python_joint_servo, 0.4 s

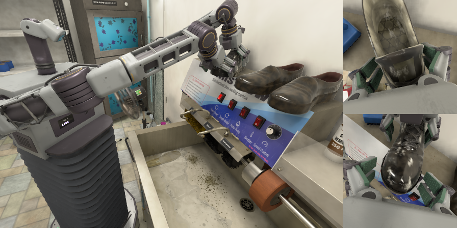R joints 111 -17 -81 33 -64 59 -20, 653 339 1341, 24 74 -63, 95 -31 -1, 108. L joints 119 43 -90 59 -104 107 -98, 696 467 1346, 26 30 -92, 93 -32 16, 102. Torso joints 361. Camera 749 -421 1540, -33 80 -50, 92 40 2
right.servo_j([1.945, -0.302, -1.412, 0.582, -1.117, 1.035, -0.347])
right.gripper.move(0.108)
left.servo_j([2.080, 0.748, -1.572, 1.028, -1.818, 1.863, -1.704])
left.gripper.move(0.102)
torso.move(0.361)

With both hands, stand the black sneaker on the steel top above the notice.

right.servo_j([1.973, -0.141, -1.417, 0.807, -1.125, 1.052, -0.251])
left.servo_j([2.151, 0.707, -1.587, 1.066, -1.870, 1.927, -1.668])
